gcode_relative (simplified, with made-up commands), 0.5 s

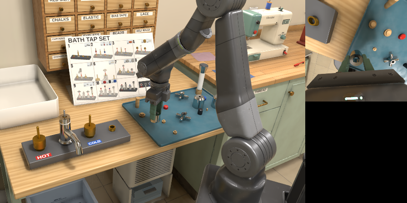R 404 -244 90, 0 -1 -100, -19 -98 1, 38. Camera 158 769 760, 22 -83 -51, -95 -30 9

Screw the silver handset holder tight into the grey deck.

G91 G1 X99.7 Y68.3 Z8.3 A0.4 B-0.1 C14.9 S0.2
